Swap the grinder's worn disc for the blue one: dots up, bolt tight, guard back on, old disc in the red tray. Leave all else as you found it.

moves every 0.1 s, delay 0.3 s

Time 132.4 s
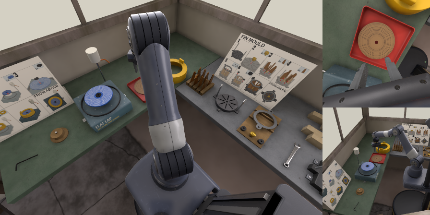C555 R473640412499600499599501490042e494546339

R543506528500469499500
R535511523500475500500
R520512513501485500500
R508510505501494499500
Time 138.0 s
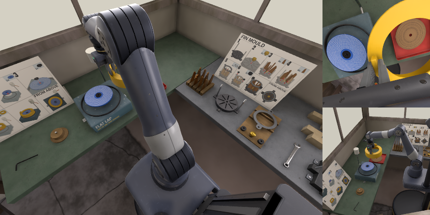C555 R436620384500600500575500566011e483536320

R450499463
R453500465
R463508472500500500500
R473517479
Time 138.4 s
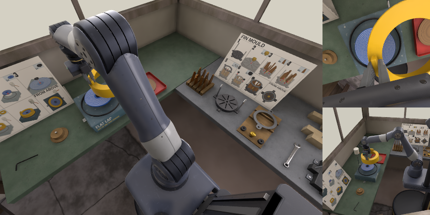C555 R411620366500600500576500565011e471538313

R486527489
R497532497
R502527500
R502518501
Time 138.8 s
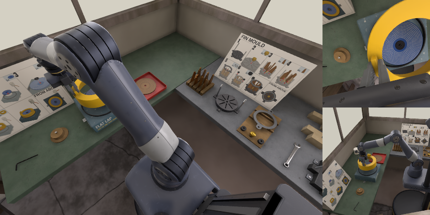C555 R398628357500600500576500565011e463542312

R502508501
hold
hold
hold
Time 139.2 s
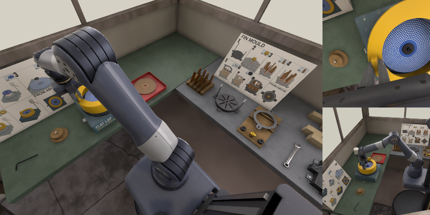C555 R398637357500600499576501565011e461544313

hold
hold
R502498500
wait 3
R502499500
R502500500
R502501500
R502503500
R502504500
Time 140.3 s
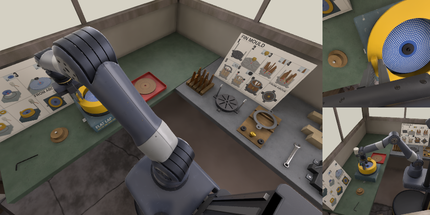C555 R398637357500600500576500565011e461544313

R501504500
R501503500
R501503500
R501504500
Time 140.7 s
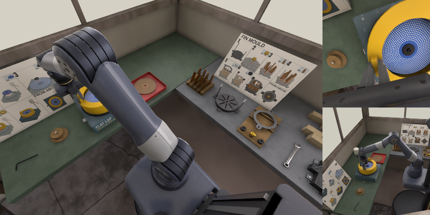C555 R399639357500600500576500565011e461544314

R501504500
R501502499
hold
hold
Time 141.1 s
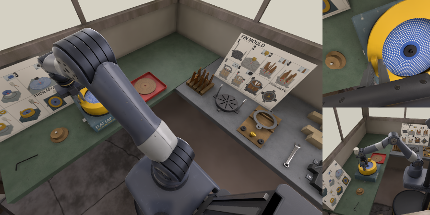C555 R398641357500600499576500565011e460545314

hold
R502500500500500500534
hold
hold
hold
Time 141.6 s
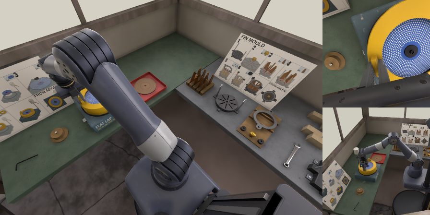C555 R398642357500600500576500565011e460545314

hold
hold
R501496500
R501489500
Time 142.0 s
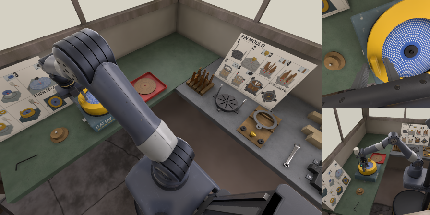C555 R399642357500600500576500565042e460545314

R502480498
R504470496
R510466489
R520467478
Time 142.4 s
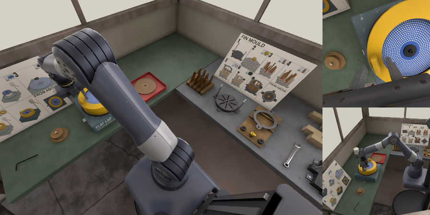C555 R399640357500600500576500565045e461545314

R523474474
R520482479
R513491487
hold
